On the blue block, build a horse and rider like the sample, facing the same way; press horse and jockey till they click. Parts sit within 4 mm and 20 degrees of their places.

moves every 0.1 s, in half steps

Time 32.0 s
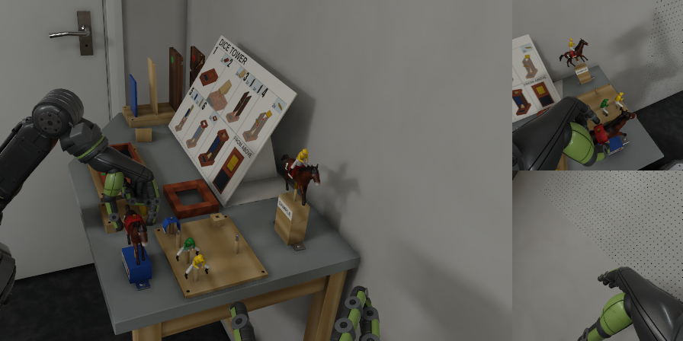C530 R519587335508487599593467488096t515488623i521606624m504606625r487607622l472604602e500662244 L460636427512593466410495457024t515480625i515426626m507457568r490458559l478459553e383648433

Lm499500506r500501504l500501503
Lm499500505r500500504
Lt500499500m500500502r500500502l500500502
Lm500500502r500500502
Lr500500502
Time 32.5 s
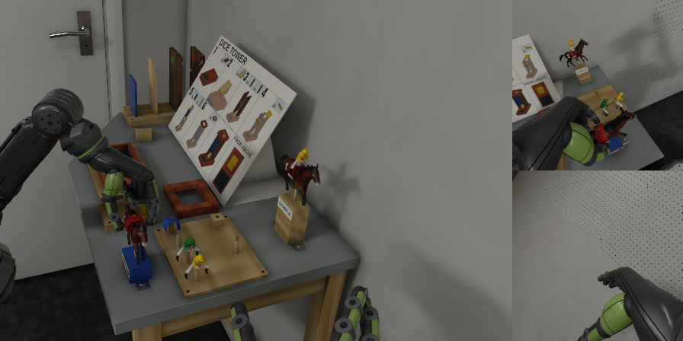C530 R519587335508487599593467488096t515488623i521606624m504606625r487607622l472604602e500662244 L460635427512593466410495457023t515480625i515426626m506457574r490459565l478460558e383648433

L501496498t500501500i500499500l500500501
L500490500r500501501l500500501
L499480504
L498464511
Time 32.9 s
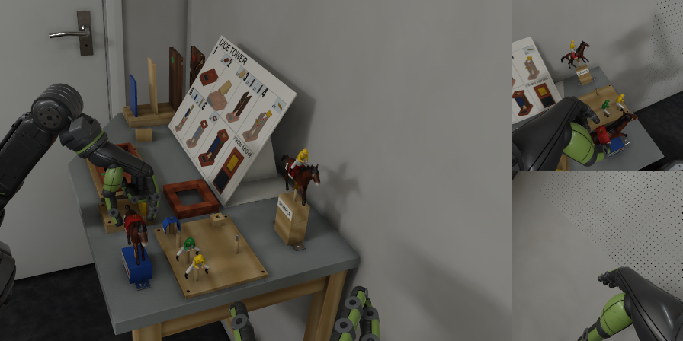C530 R519587335508487599593467488096t515488623i521606624m504606625r487607622l472604602e500662244 L460633428512593466410495457025t515480625i515425626m506457574r490460566l478460559e384647434

L505452518500502500500t500495500i500506500l501501501
L536462518498510499500t500494499i500506499m500500499l501501500
L571480513495520497500t500496500m500499500l501500501
L587500504493526495500t500495499i500505499m500500499l500500499
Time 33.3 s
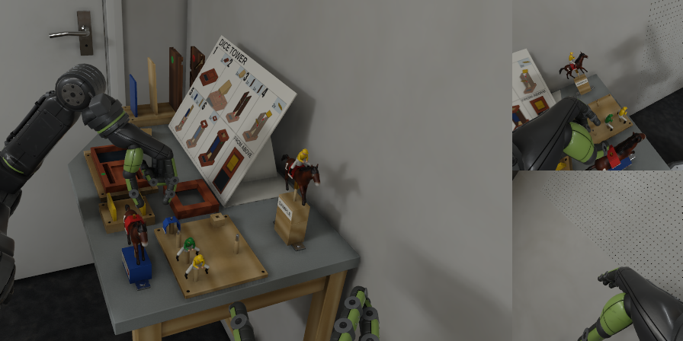C530 R519587335508487599593467488096t515488623i521606624m504606625r487607622l472604602e500662244 L470626432509592462406496467017t515476624i515431625m506456574r490460566l479461559e391639440

L587516494493530495500t500501500i500499500m500500501l500500501
L578530481492530494500t500497499i500504499m500501500l500500499
L568540472493526493500t500502500i500499500m500500501l500500501e512478508
L548546470496518495500
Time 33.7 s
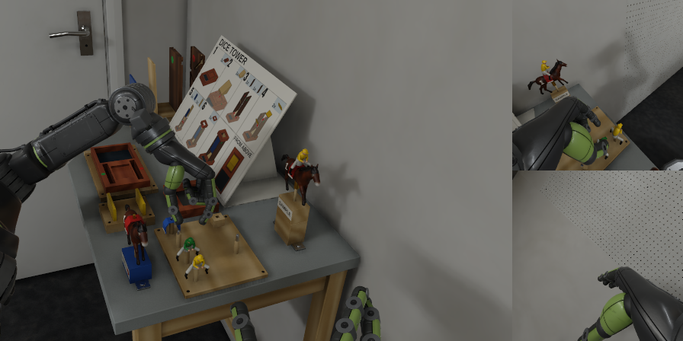C530 R519587335508487599593467488096t515488623i521606624m504606625r487607622l472604602e500662244 L486634427503590456401497487015t515474624i515432625m506457574r490460566l479461559e396632443

L526548472498510496500
L513536477
L503522485499502497500
L498510492
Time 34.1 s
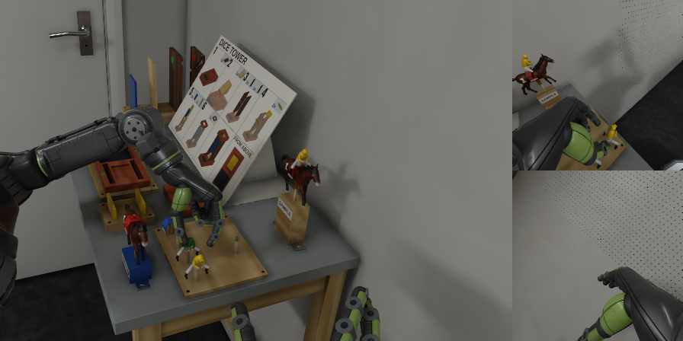C530 R519587335508487599593467488096t515488623i521606624m504606625r487607622l472604602e500662244 L488641424503589455400499491017t515476624i515431625m506457574r490460566l479461560e395633443

L499500497500500500500
L499498497
hold
hold
L501504496
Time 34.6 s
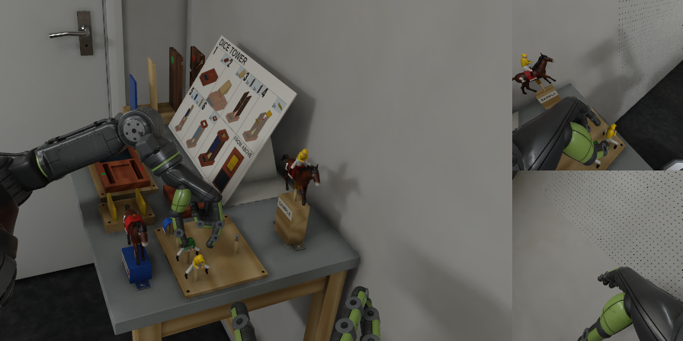C530 R519587335508487599593467488096t515488623i521606624m504606625r487607622l472604602e500662244 L488641423503589455400499491017t515476624i515431625m506457574r490460566l479461560e395633442

L501510491
L503520485
L502526482
L502522487
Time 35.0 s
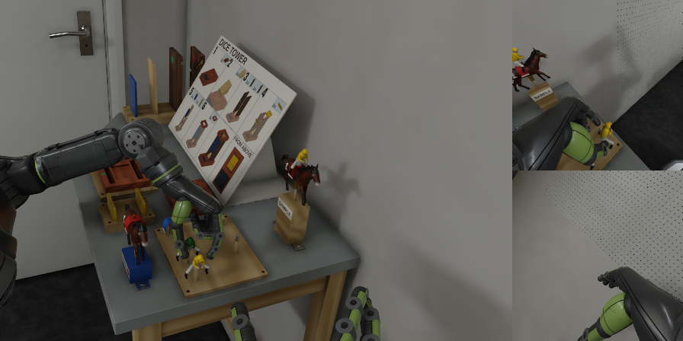C530 R519587335508487599593467488096t515488623i521606624m504606625r487607622l472604602e500662244 L489646421503589455400499491017t515476624i515431625m506457574r490460566l479461560e394634442

L500514490
L500506493
hold
L501498498
Lt500496500i500503500
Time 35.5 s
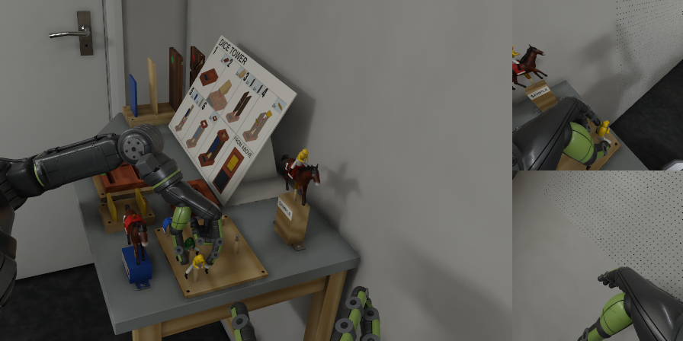C530 R519587335508487599593467488096t515488623i521606624m504606625r487607622l472604602e500662244 L489648420503589455400499491017t515476624i515431625m506457574r490460566l479461560e393635441

hold
hold
Lt500497500i500503500
Lt500497500i500503500
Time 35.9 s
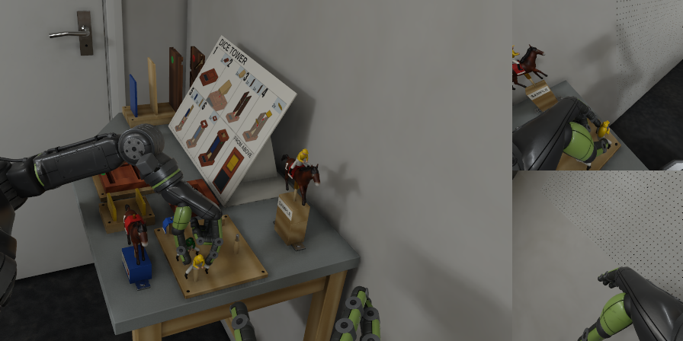C530 R519587335508487599593467488096t515488623i521606624m504606625r487607622l472604602e500662244 L489648420503589455400499491011t515471624i516434625m506457574r490460566l479461560e393635441

Li500503500
Lt500497500i500503500
Lt500497500i500503500
Lt500497500i500503500
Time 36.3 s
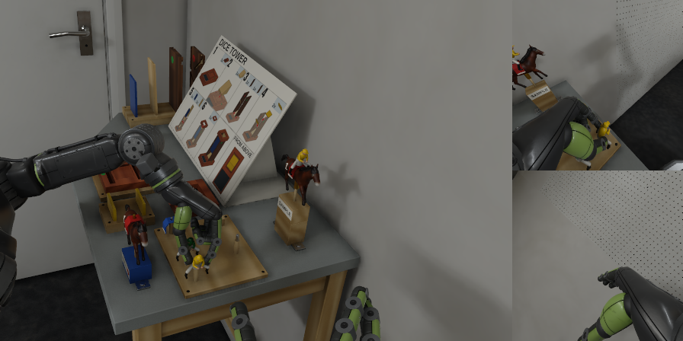C530 R519587335508487599593467488096t515488623i521606624m504606625r487607622l472604602e500662244 L489648420503589455400499491006t515468624i516437625m506457574r490460566l479461560e393635441

Lt500501500i500504500
Li500504500
Li500505500
Lt500501500i500505500
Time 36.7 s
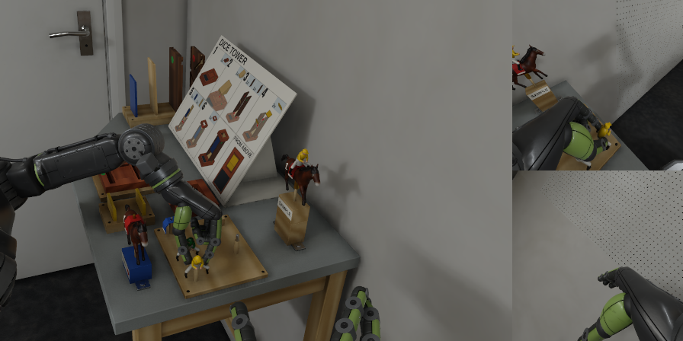C530 R519587335508487599593467488096t515488623i521606624m504606625r487607622l472604602e500662244 L489648420503589455400499491006t515469624i516441626m506457574r490460566l479461560e393635441

Li501505500
Li501504500
Lt500493498i501507497m500500499r500500499l500500499
Lt501487496i502513494m500500497r500500497l501500497
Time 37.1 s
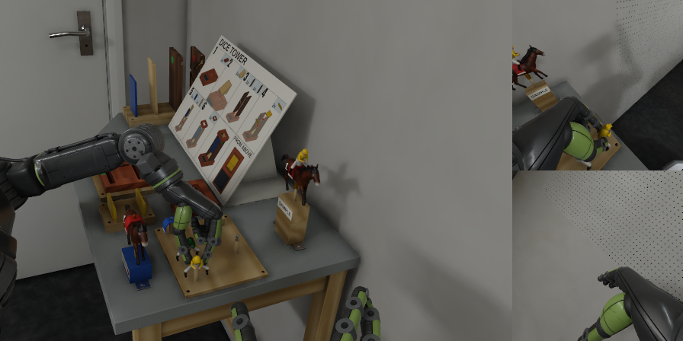C530 R519587335508487599593467488096t515488623i521606624m504606625r487607622l472604602e500662244 L489647420503589455400499491004t515469624i516444626m506457574r490460565l479461559e393635441

Lt502483495i503517493
Lm500500497r500500497l501499497
Lm500500497r500500497l501500497
Li502516493m500500497r500500497
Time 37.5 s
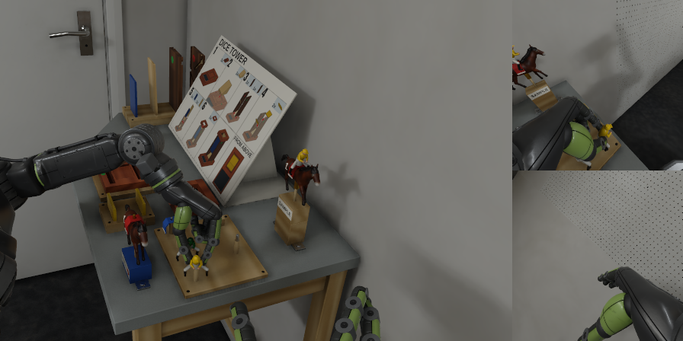C530 R519587335508487599593467488096t515488623i521606624m504606625r487607622l472604602e500662244 L489648420503589455400499491002t515467624i518444626m506457570r490460561l479461555e393635441

Lm500500497r500500497l500500498
Lm500500497r500500497l500500498
L499496497
L499488497m500500497r500499498l500499498
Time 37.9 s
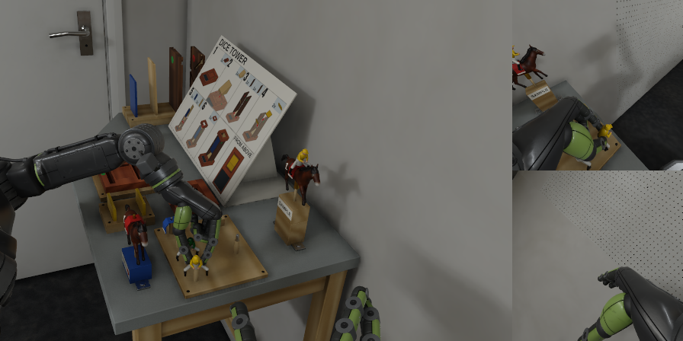C530 R519587335508487599593467488096t515488623i521606624m504606625r487607622l472604602e500662244 L489647420503589455400499491002t514467624i518444625m506456566r491461558l479461553e393635441

L498476496
L498456496500498500500
L494438498500496500500t503485495m500499498r499499499l500499499
L475432515494486501500e499496502
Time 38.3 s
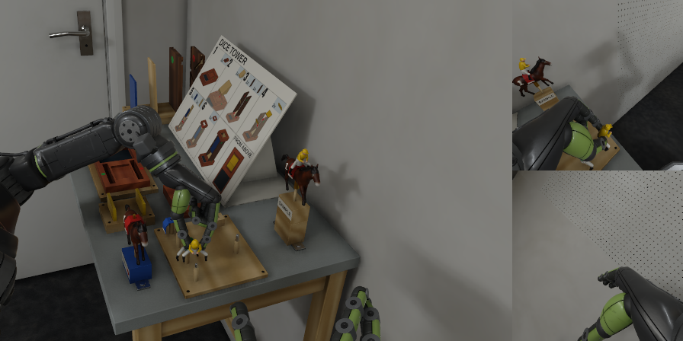C530 R519587335508487599593467488096t515488623i521606624m504606625r487607622l472604602e500662244 L488637420504589454401499488002t515467624i518444625m506456564r490459557l478459552e396633443

L453434533492474502500e483510493
L442436542490468500500t503485495r500498499l500499499
L438438540490468500500
L431448526492472502500
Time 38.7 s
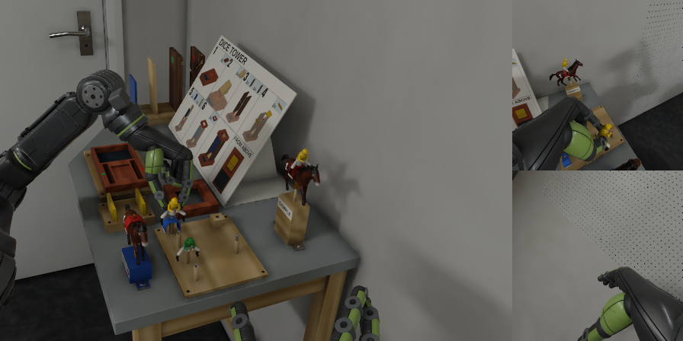C530 R519587335508487599593467488096t515488623i521606624m504606625r487607622l472604602e500662244 L475623429516585450406497465003t515467624i518444625m506455563r490457556l478458551e393636441

L423462510493478503500
L427488493
L444512483499498502500
L469522486
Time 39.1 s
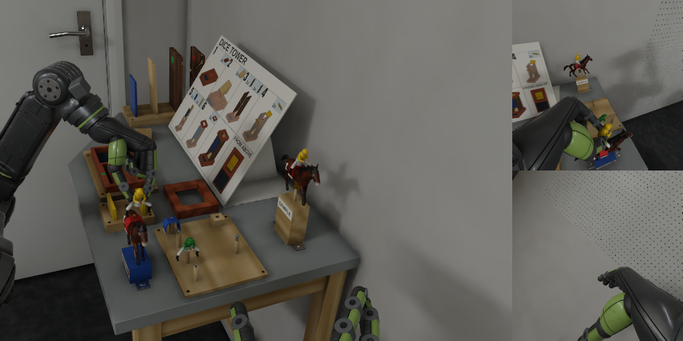C530 R519587335508487599593467488096t515488623i521606624m504606625r487607622l472604602e500662244 L461622428519584449409495458003t515467624i518444625m506455563r490457556l478458551e389643437

L488520492
L499512497
Lt504485496i501515494
hold
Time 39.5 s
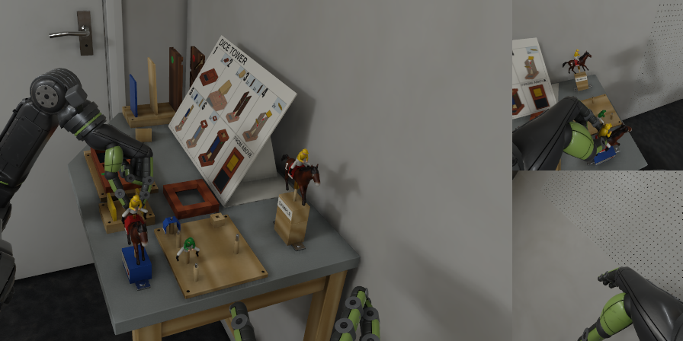C530 R519587335508487599593467488096t515488623i521606624m504606625r487607622l472604602e500662244 L460624428518584449409495459003t516467624i517444625m506455563r490457556l478458551e387646436

hold
L501500498501502498500e492498497
L501502498501504498500
L501504498501504498500
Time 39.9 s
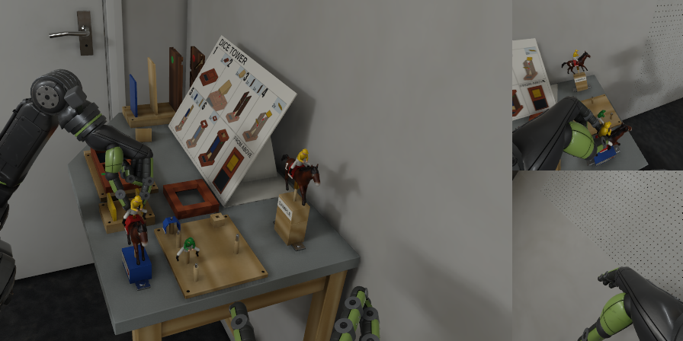C530 R519587335508487599593467488096t515488623i521606624m504606625r487607622l472604602e500662244 L460625428518584449408496460003t517467624i516444625m506455563r490457556l478458551e386646435

L501504498501504498500
L501504498t501485495
L501504498
L501506498
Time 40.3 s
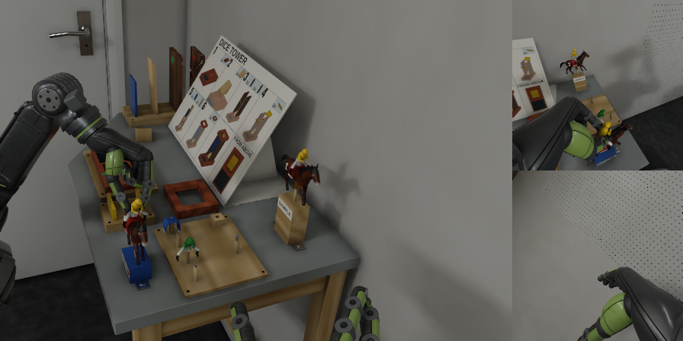C530 R519587335508487599593467488096t515488623i521606624m504606625r487607622l472604602e500662244 L460626428518584449408497462003t517467624i516444625m506455563r490457556l478458551e386647435

L499506497
Lt500485495
hold
hold
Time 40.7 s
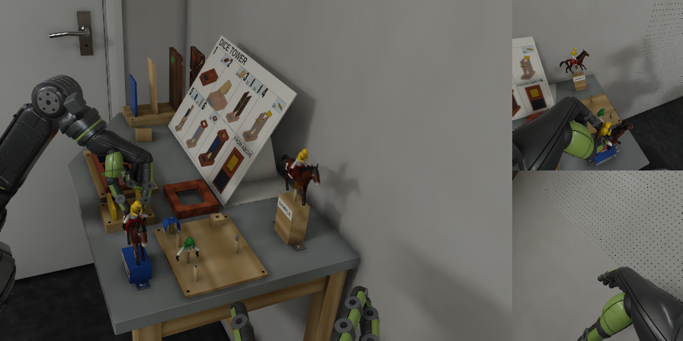C530 R519587335508487599593467488096t515488623i521606624m504606625r487607622l472604602e500662244 L460627428518584449408497462003t517467624i516444625m506455563r490457556l478458551e385648434

L501500498501502498500
L503500499501504498500
L503502499501508498500
L501504498501514498500
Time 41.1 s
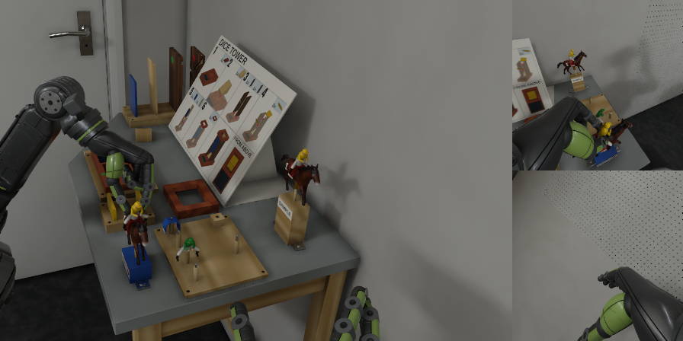C530 R519587335508487599593467488096t515488623i521606624m504606625r487607622l472604602e500662244 L461628428517584449406498466003t517467624i516444625m506455563r490457556l478458551e385648434

L501506498501518498500t500485495i503516494
L502508497501520498500
L504510498501518498500
L501512498501516498500
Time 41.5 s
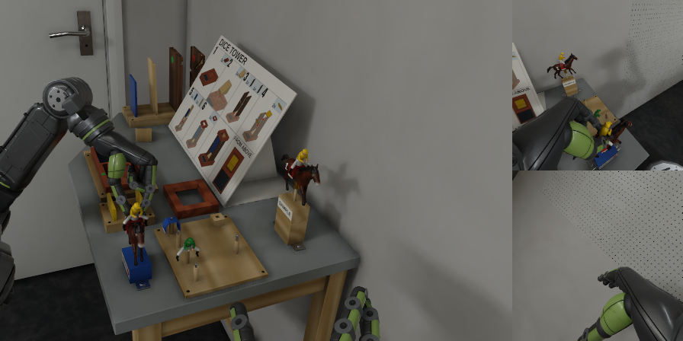C530 R519587334508486599593467488096t515488623i521606624m504606625r487607622l472604602e500662244 L461628428512584448402501479003t518468624i517444625m506455563r490457556l478458551e387648434

L501512498503512499500t498484495i502515494
L499514497502506501500
hold
Lt499485495i502516493
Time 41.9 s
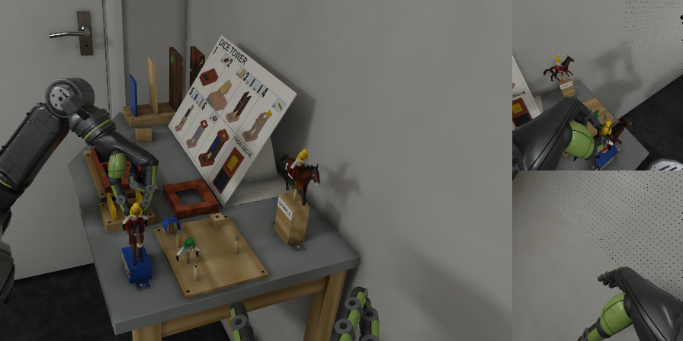C530 R519587334508487599593467488096t515488623i521606624m504606625r487607622l472604602e500662244 L461628428512584448402503483003t518467624i517444625m506455563r490457556l478458551e387648435

hold
hold
hold
hold
L499506497
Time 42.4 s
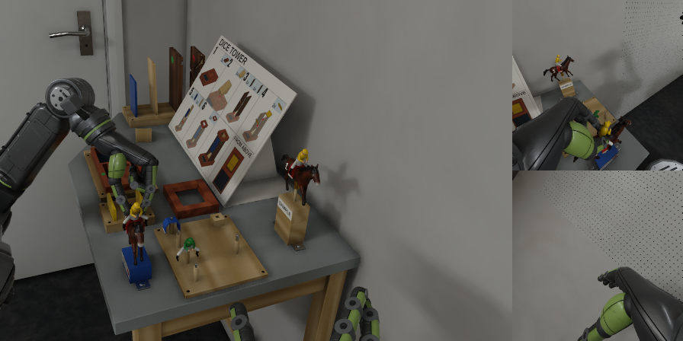C530 R519587334508486599593467488096t515488623i521606624m504606625r487607622l472604602e500662244 L461628428512584448402503483003t518468624i516444625m506455563r490457556l478458551e387648435

L499498497t499488496i502512495
Lt500496499i501504499
Lt501501500i500499500
L501498496t501503500i500497500
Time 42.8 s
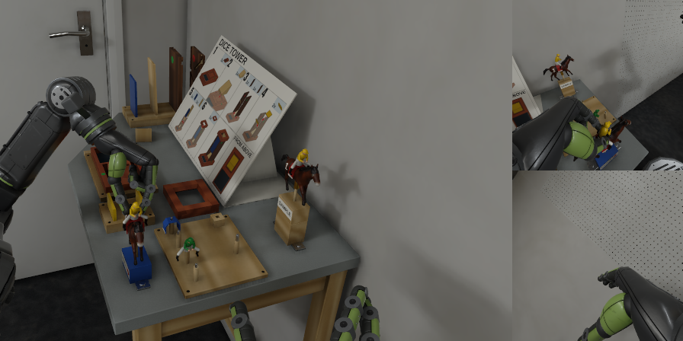C530 R519587335508487599593467488096t515488623i521606624m504606625r487607622l472604602e500662244 L461628428510585448401501483005t518469624i516443625m506455563r490457556l478458551e387648435

Lt500504500i499495500
hold
Lt499501500i499495500m500500502r500501502l500501501
Lt498499500m500500504r500501504l500502504
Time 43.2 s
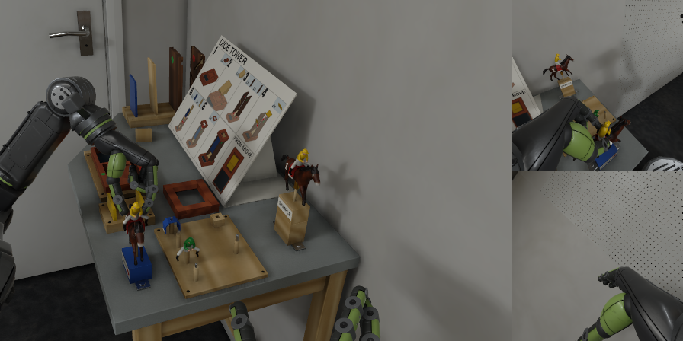C530 R519587335508487599593467488096t515488623i521606624m504606625r487607622l472604602e500662244 L461628428510585448401501483010t518472624i515438625m506455563r490458556l478458551e387647435

Li500497500m500501504l501503504
Lt498499500m500501507r500501506l501501505
Lm500500504
Lt499500500m500499504r500501505l500500503
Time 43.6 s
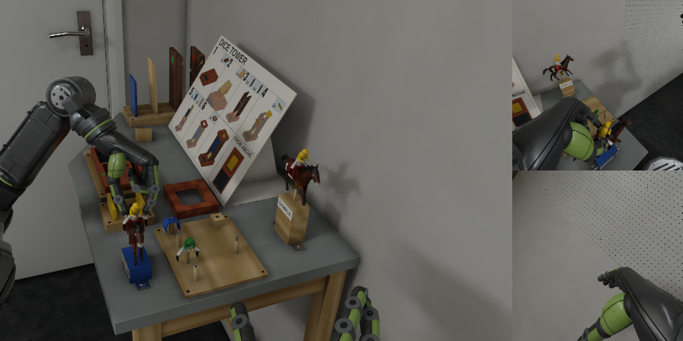C530 R519587335508487599593467488096t515488623i521606624m504606625r487607622l472604602e500662244 L461628428510585448401501483010t516471624i516435625m506457570r490459563l479460556e387647435

Lm500500502
Lt500505500i500496500m500500502l500500502
L501492503m500500502r500500501
L499482509m500500502
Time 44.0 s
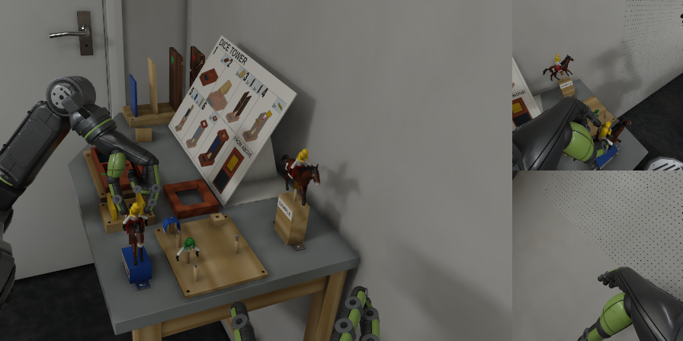C530 R519587335508487599593467488096t515488623i521606624m504606625r487607622l472604602e500662244 L461628428510585448401501483015t515475624i516432625m507456573r490460566l478460559e388647435

L496466517t500501500l501501501
L493454524500498500500
L478448531496492499500
L461450532489484498500e495480504
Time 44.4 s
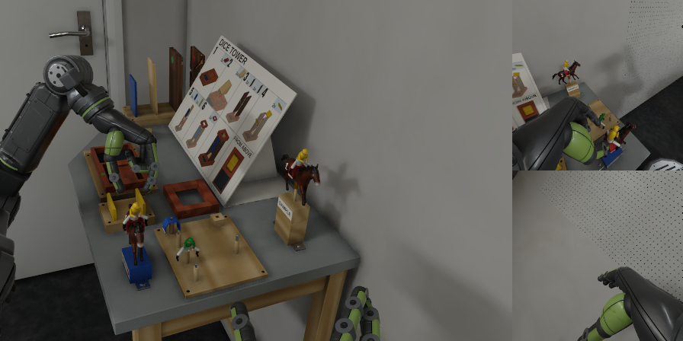C530 R519587335508487599593467488096t515488623i521606624m504606625r487607622l472604602e500662244 L458619434512584447402501480017t515476624i516431625m507456574r490460566l479461560e391642439

L450458527485478497500e476488493
L445468520484476499500e467494487
L451474518487478498500e470498487
L462478513489482498500e482502490
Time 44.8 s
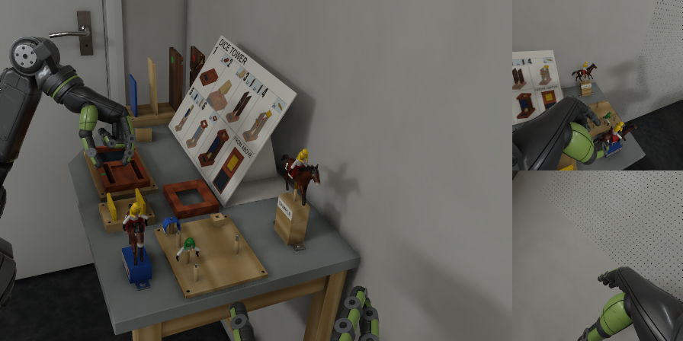C530 R519587335508487599593467488096t515488623i521606624m504606625r487607622l472604602e500662244 L447611439523577441407500464017t515476624i516431625m507456574r490460566l479461560e385640437

L474486509491488499500e492502494
L487492505496492499500
L494494501
L499496497
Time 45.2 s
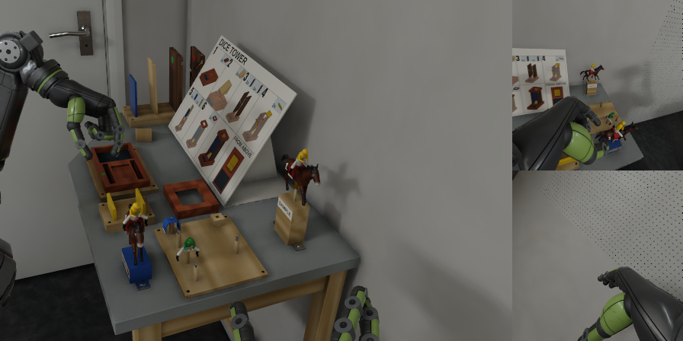C530 R519587335508487599593467488096t515488623i521606624m504606625r487607622l472604602e500662244 L444609441528574439410500457017t515476624i516431625m507456574r490460566l479461560e384641436

hold
hold
hold
hold
